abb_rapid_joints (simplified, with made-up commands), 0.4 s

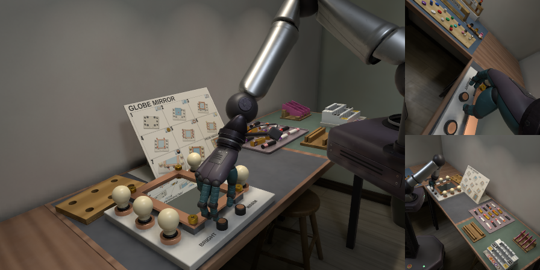R joints -24 58 49 114 -27 10 -49, 150 425 75, 0 0 -100, -59 81 0, 50, tips 15 15 124, 23 79 125, 6 79 125, -10 40 62, -21 39 57. Torso joints 732. Base. Camera -400 588 436, 93 -22 -31, -25 -97 -6
MoveAbsJ [-23.6,57.7,49.4,113.6,-26.8,9.7,-49.0], v10, fine, tool0;
g_MoveTo 49.7;
Set_thumb [15.0,14.5,124.2];
Set_index [23.3,78.9,125.1];
Set_middle [5.8,79.4,125.0];
Set_ring [-9.7,39.6,62.4];
Set_little [-21.4,39.3,57.1];
Set_torso [731.6];
Set_base [0.0,0.0,0.0];

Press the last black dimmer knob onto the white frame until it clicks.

MoveAbsJ [-12.0,46.0,64.1,118.4,-20.9,20.1,-47.2], v300, fine, tool0;
g_MoveTo 50.6;
Set_thumb [15.3,13.4,124.0];
Set_index [23.3,79.8,125.1];
Set_middle [5.8,80.2,125.0];
Set_ring [-9.7,39.4,65.0];
Set_little [-21.3,39.3,59.1];
